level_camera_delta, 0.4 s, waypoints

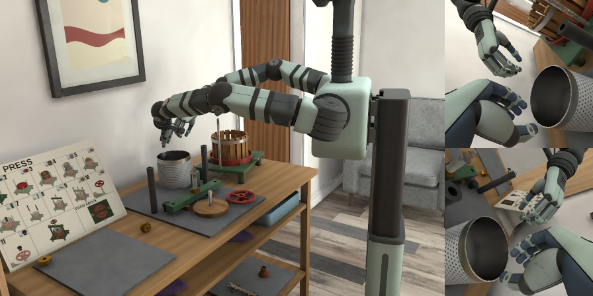R -183 435 1603, -33 94 7, -63 -16 -76, 24, tips 12 21 104, 18 58 105, 3 58 105, -11 58 102. L -240 433 1484, -27 94 22, -18 18 -97, 24, tips 12 -21 104, 17 -58 105, 4 -58 105, -10 -58 102. Base. Camera 643, -1 30 95, 100 5 0

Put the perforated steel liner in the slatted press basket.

R505575504500500500501t500500500i500500500m500500499r500500500 L507578504500500500501t500500500i500500499m500500500r500500500 B500500500
